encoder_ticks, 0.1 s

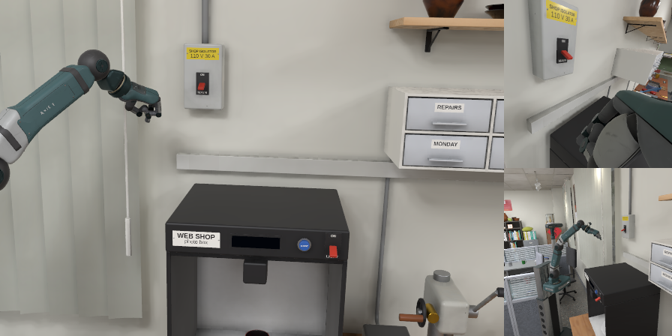R joints -6 12 45 70 44, 612 94 1611, 34 46 -82, 88 -46 10, 0, tips 21 44 81, 18 48 125, 6 44 74. Torso joints 727. Camera -146 -1231 1814, 64 74 -22, 76 -65 2
1978,2180,2557,2847,2550,0,21,44,81,18,48,125,6,44,74,727

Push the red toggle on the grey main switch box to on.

1995,2197,2602,2726,2630,0,21,44,81,17,49,124,6,44,74,727
